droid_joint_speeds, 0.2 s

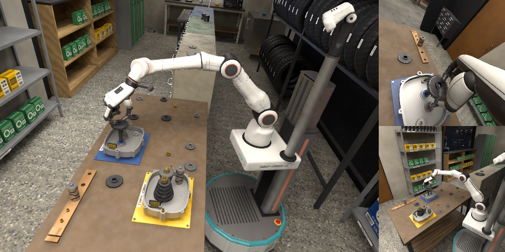R joints 5 39 62 13 57 -63, 835 27 158, 3 2 -100, 87 49 4, 10, tips 25 43 155, 26 86 158, 9 64 90, -15 61 80, -32 60 72. Torso joints 461. Base. Camera 703 1018 839, -18 -80 -57, -98 15 10

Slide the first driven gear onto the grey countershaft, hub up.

[0.00, 0.03, 0.09, 0.08, -0.12, -0.03, 1.00, 0.000, 0.000, 0.000, 0.000, 0.000, 0.000, 0.000, 0.000, 0.000, 0.000, 0.000, 0.000, 0.000, 0.000, 0.000, 0.000, 0.000, 0.000, 0.00]
